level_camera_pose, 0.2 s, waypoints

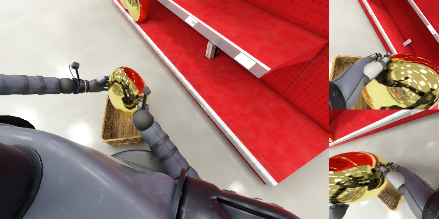R -198 572 412, -81 33 49, 55 72 43, 33, tips 68 88 87, 32 131 108, 6 141 115, -21 132 109, -46 110 97. L -273 559 525, 92 35 -19, -5 -39 -92, 33, tips 68 -87 86, 32 -131 109, 6 -140 115, -21 -133 109, -46 -111 95. Camera 889, -5 82 56, 100 6 0
R451643353419533549555572543033t500500500i500500500m500500500r500500500l500500500 L432640381592535481495461408033t500500500i500500500m500500500r500500500l500500500

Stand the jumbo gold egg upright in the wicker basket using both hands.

R432643357417530547552572546018t501500500i504487508m500500499l500500499 L417641384592533478492460409029t501500500m500507505r503515510
